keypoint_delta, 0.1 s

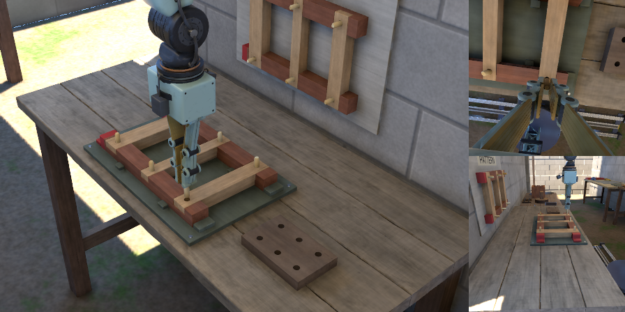R -101 776 1058, 0 100 0, 63 0 -78, 10. Camera 1693, 0 57 82, 100 0 0

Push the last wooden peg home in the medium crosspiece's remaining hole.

R500504500506500492493500508
